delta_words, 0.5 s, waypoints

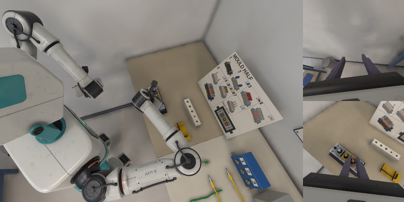R 51 789 373, 35 85 40, 75 0 -66, 21. L -372 714 425, -53 69 49, 79 20 57, 67. Base. Camera 1780, 1 91 42, 100 -1 0

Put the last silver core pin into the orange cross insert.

R left 7 up 87 near 13 tipaway 0 L right 0 B500500500
